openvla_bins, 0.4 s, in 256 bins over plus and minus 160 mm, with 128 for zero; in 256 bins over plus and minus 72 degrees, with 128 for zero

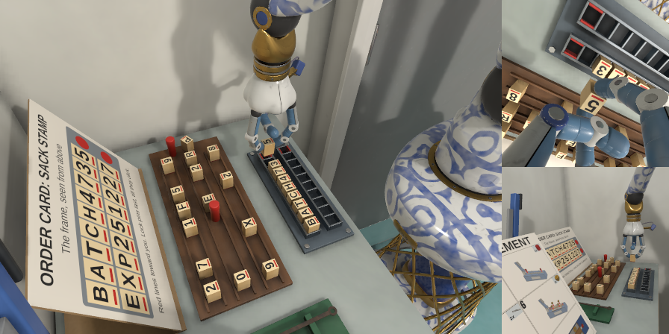R 30 -55 692, -2 68 74, 39 68 -61, 29, tips 0 29 102, 17 9 147, -17 9 146. Base. Camera 568, 1 -68 -73

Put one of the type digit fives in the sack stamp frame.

134 129 147 128 128 128 25 128 128 128 128 128 128 128 128 128 128 128 128
